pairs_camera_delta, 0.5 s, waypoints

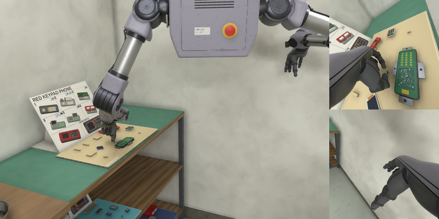R 638 -188 1569, 2 95 30, 6 -30 95, 96, tips 15 -12 123, 26 105 124, 5 106 125, -16 106 122, -40 102 103. L -264 159 1609, 2 95 30, 18 29 -94, 6, tips 16 -31 108, 22 -60 109, 5 -43 74, -11 -40 65, -27 -37 59. Base. Camera 648, -2 -95 -30

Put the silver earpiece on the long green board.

R: position x=+0 y=+0 z=+0 | L: position x=+1 y=+9 z=+3 rotation rx=+0.0 ry=-0.1 rz=-0.1 grip=-1 thumb thumb_x=+0 thumb_y=-1 thumb_z=+1 index index_x=+0 index_y=-1 index_z=+1 middle middle_x=+0 middle_y=+0 middle_z=+0 ring ring_x=+0 ring_y=+0 ring_z=+1 little little_x=+0 little_y=+0 little_z=+0 | base forward=+0 left=+0 turn_left=+0.0
